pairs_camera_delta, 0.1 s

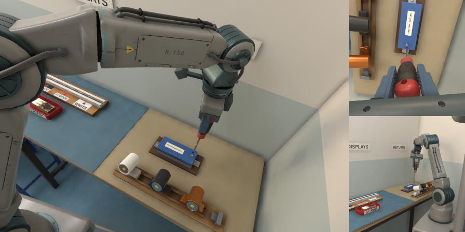R 82 20 530, -11 66 74, 23 -71 67, 33. Camera 1433, 12 -67 -73

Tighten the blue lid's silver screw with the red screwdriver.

position x=+0 y=-1 z=+1 rotation rx=+3.1 ry=-20.3 rz=-22.5 grip=-9
